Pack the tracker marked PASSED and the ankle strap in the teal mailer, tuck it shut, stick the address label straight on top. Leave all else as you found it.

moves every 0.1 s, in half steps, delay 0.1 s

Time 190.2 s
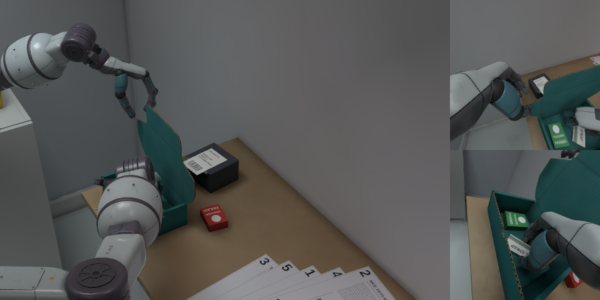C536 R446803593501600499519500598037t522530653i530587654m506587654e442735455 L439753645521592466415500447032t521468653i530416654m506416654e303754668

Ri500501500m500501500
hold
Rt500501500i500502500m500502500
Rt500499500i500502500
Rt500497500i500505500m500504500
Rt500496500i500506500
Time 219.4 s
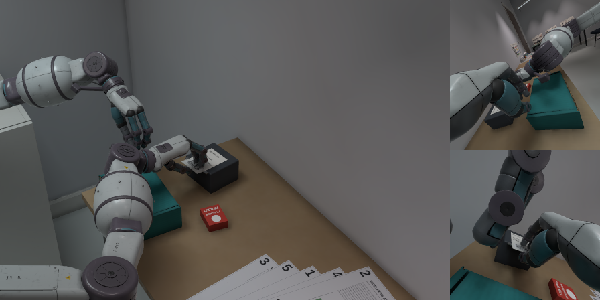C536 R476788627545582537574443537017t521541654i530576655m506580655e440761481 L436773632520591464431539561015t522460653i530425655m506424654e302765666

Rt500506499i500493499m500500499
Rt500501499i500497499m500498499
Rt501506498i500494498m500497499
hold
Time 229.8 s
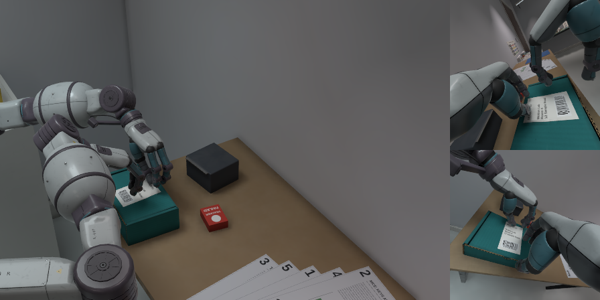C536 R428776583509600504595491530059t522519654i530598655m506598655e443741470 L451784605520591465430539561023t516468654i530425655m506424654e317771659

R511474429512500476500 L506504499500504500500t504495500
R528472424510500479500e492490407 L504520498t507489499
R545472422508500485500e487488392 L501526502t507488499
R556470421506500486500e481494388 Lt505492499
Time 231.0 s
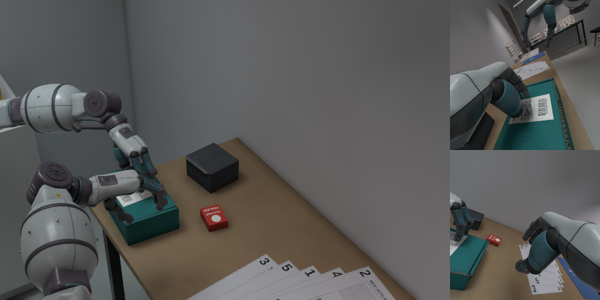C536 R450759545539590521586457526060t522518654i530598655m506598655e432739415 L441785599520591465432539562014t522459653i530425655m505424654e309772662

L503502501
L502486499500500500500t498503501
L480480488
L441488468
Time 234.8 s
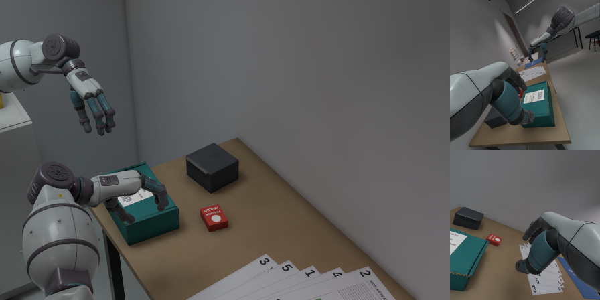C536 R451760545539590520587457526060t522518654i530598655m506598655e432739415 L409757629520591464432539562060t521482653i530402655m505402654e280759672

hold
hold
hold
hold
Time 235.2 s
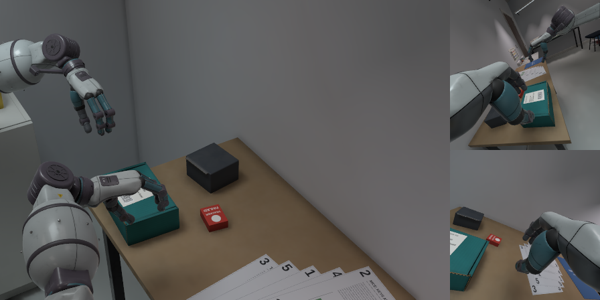C536 R451760545539590520587457526060t522518654i530598655m506598655e432739415 L409757629520591464432539562060t521482653i530402655m505402654e280759672

done
